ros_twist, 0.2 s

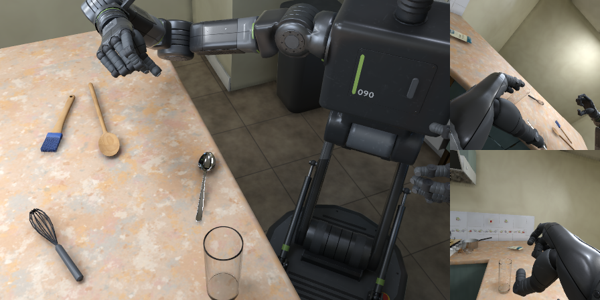R 403 -383 295, 29 79 -53, 75 16 64, 32, tips 15 14 108, 16 79 109, 6 44 74, -10 41 66, -21 39 60. L 377 82 274, -9 -99 -14, -100 9 -2, 96, tips 15 12 123, 21 -106 124, 4 -106 125, -13 -107 122, -28 -104 102. Camera 958 -12 773, -65 -28 -71, -40 92 1

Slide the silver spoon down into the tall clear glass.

right_twist: {linear: {x: -0.002, y: 0.057, z: -0.067}, angular: {x: -0.44, y: -0.19, z: 0.53}}
right_gripper: {position: 0.032}
right_thumb: {thumb_x: 0.000, thumb_y: 0.000, thumb_z: 0.000}
right_index: {index_x: 0.000, index_y: 0.000, index_z: 0.000}
right_middle: {middle_x: 0.000, middle_y: 0.000, middle_z: 0.000}
right_ring: {ring_x: 0.000, ring_y: 0.000, ring_z: 0.000}
right_little: {little_x: 0.000, little_y: 0.000, little_z: 0.000}
left_twist: {linear: {x: 0.002, y: 0.000, z: -0.001}, angular: {x: 0.00, y: 0.00, z: 0.00}}
left_gripper: {position: 0.096}
left_thumb: {thumb_x: 0.000, thumb_y: 0.000, thumb_z: 0.000}
left_index: {index_x: 0.000, index_y: 0.000, index_z: 0.000}
left_middle: {middle_x: 0.000, middle_y: 0.000, middle_z: 0.000}
left_ring: {ring_x: 0.000, ring_y: 0.000, ring_z: 0.000}
left_little: {little_x: 0.000, little_y: 0.000, little_z: 0.000}
